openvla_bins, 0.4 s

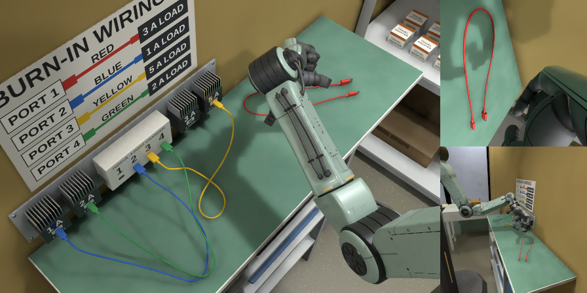R 225 -160 1081, 83 11 55, -41 -56 72, 8, tips 22 37 128, 24 76 131, 8 53 90, -14 48 80. Base. Camera 928, 0 -57 -82

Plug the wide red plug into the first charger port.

179 105 177 151 131 178 17 128 128 128 128 128 128 128 128 128 128 128 128 128 128 128
